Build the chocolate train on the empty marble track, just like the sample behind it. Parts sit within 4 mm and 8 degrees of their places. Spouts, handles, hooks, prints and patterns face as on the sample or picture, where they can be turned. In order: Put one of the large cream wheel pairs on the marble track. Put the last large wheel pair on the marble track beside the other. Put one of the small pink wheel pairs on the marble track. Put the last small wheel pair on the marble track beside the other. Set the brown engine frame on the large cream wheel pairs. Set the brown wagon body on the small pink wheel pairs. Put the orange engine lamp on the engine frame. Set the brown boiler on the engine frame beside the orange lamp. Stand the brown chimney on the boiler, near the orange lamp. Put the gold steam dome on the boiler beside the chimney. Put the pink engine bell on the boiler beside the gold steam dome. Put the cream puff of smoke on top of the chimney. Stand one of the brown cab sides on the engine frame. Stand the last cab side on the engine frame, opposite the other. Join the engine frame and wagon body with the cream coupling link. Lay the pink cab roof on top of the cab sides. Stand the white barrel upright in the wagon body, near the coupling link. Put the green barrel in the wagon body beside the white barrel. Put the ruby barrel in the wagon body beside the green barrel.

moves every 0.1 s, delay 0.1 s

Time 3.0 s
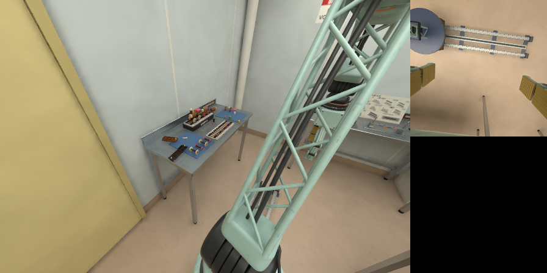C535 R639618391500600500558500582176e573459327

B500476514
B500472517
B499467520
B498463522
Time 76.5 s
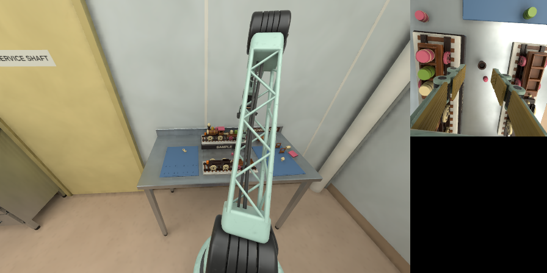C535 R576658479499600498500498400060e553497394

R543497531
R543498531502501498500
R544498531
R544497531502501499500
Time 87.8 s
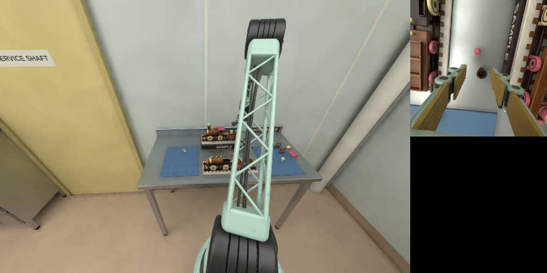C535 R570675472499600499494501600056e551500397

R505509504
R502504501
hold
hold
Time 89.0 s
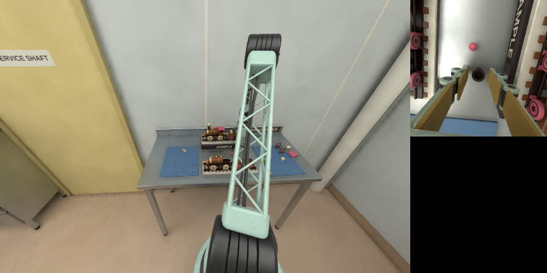C535 R572688473500600500494500600045e554509404

hold
hold
hold
R500500500500500499479
hold
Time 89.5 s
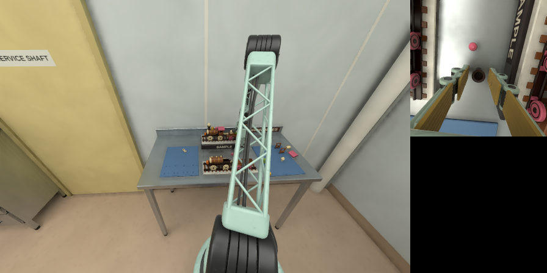C535 R572689474500600500494500600045e554510405

R500500500500500500500
hold
hold
R500500500500500500496
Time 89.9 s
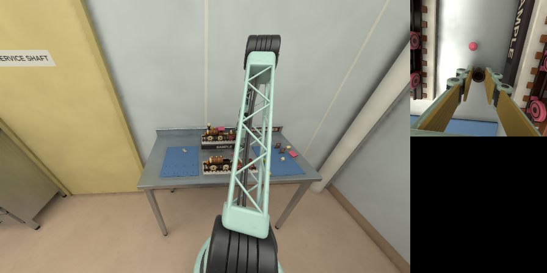C535 R572689473500600500494500600027e554510405

hold
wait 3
R499494500
R497486498
R489478492
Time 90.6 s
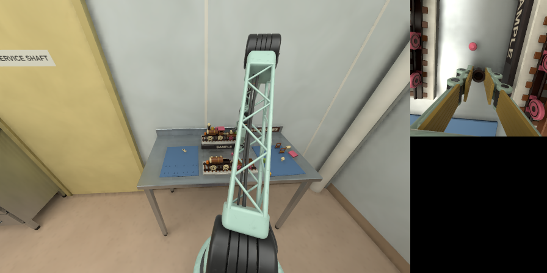C535 R572687473500600500494500600026e554509404

R480474485
R471472478
R466473474
R463475473
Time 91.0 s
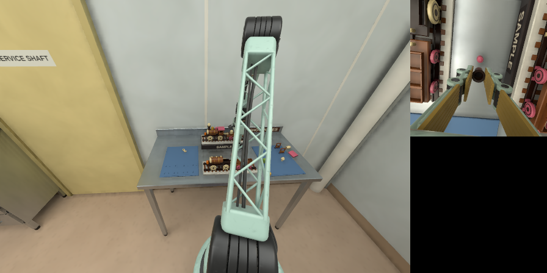C535 R562676466501600502495498600026e548498397

R462476472
R462477472
R463478471
R462478471
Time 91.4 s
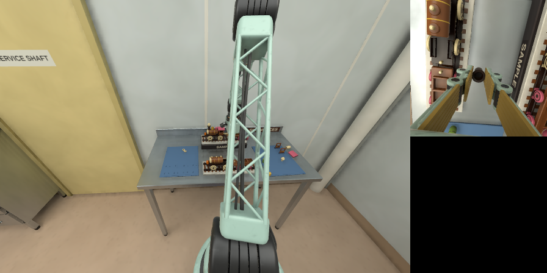C535 R545665454501600502494498600026e537485386

R462478472
R462478472
R461480472
R461484472
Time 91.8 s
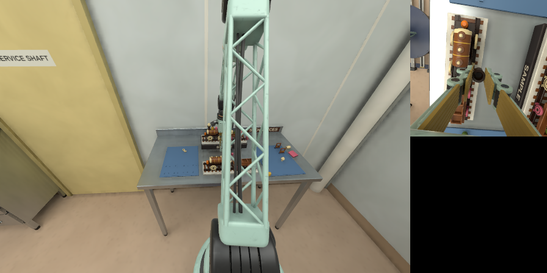C535 R529655441501600502494498600026e526475374

R464490473
R472498478
R479506485
R488509493
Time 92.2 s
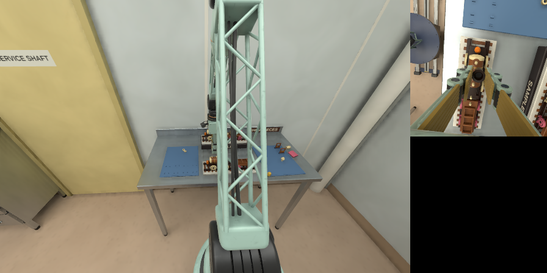C535 R515652430502600502494499600026e517468365

R496508497
hold
hold
hold
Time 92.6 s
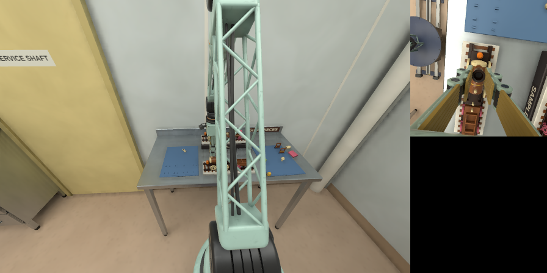C535 R513655429500600500494500600026e516470367

hold
R500505500
R500509500
R500510501
R500508500
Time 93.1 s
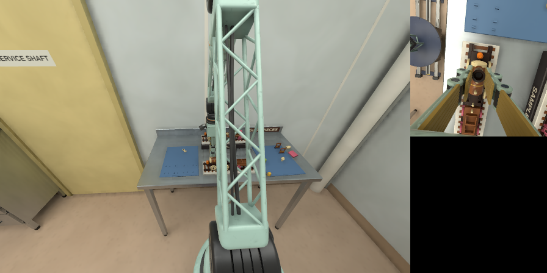C535 R513657429500600500494500600026e516471368

R500506500
R500505500
hold
hold
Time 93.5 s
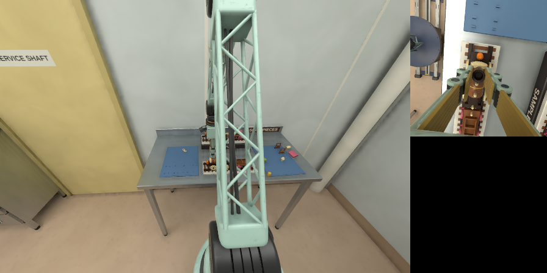C535 R513660429500600500494500600026e516472371

hold
hold
R500500500500500500515
hold
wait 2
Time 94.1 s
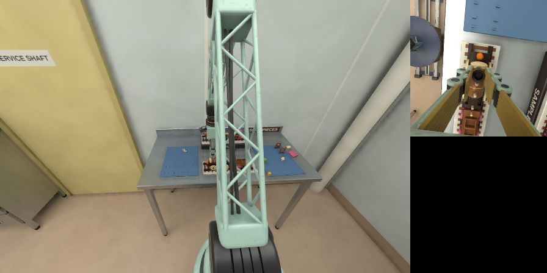C535 R513660429500600500494500600028e516472371

hold
hold
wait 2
R501494500
R503486500
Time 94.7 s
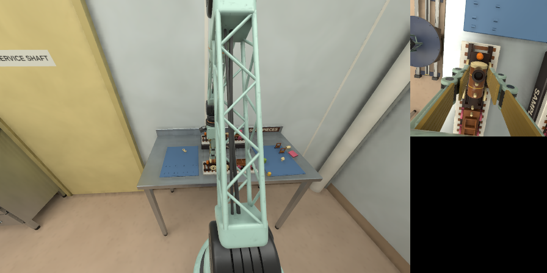C535 R513660429500600500494500600041e516472371

R512478498
R524476496
R538484493
R548495491
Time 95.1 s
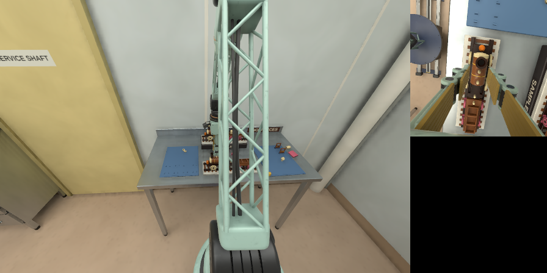C535 R520650428500600501494499600041e519468364

R552505492
R552510492
R552513492
R552515491
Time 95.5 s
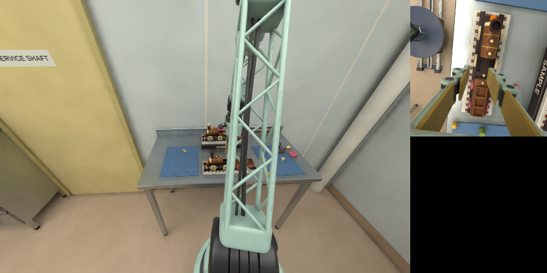C535 R543653424498600501494499600041e533467362

R552515491
R551515491
R551515491
R552515492
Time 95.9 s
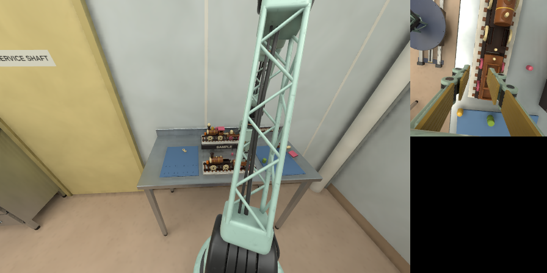C535 R565659420498600500494500600041e547471365

R552515492
R552515491
R552516491
R551516491
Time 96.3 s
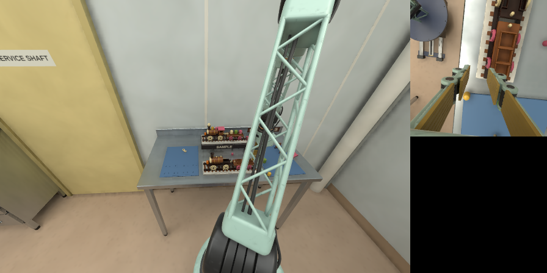C535 R588665417498600500494499600041e563476366

R549517493
R545518493
R536517494
R526515495
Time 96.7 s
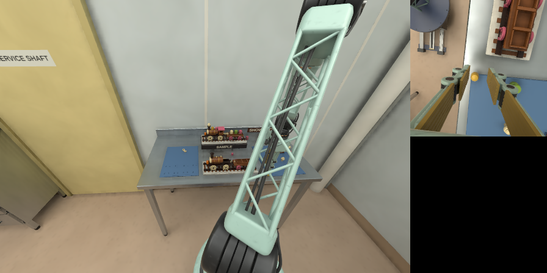C535 R608673413498600500494500600041e578483367

R515512498
R507509500
R502505500
hold
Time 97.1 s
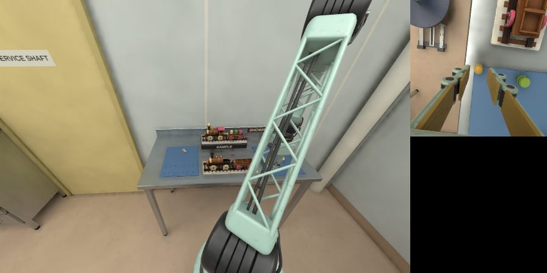C535 R614677412499600500495500600041e585487369

hold
hold
R500507500
R501516500
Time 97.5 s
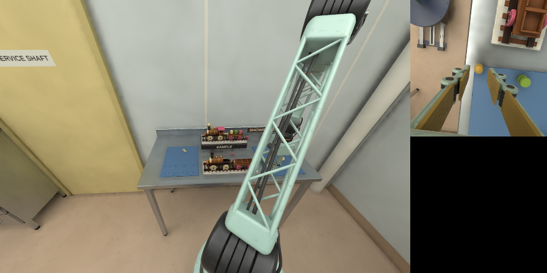C535 R614677413500600500494500600041e585487369

R501524501
R500525500
R500519500
R500511500
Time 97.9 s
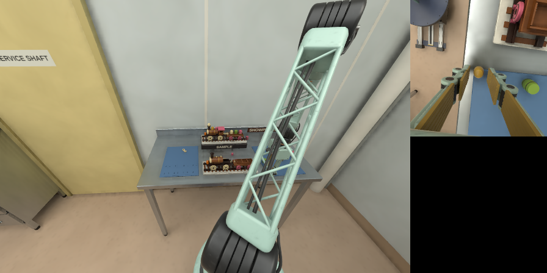C535 R615687412500600500494500600041e588493374

R500505500
hold
hold
hold
R500500500500499500479
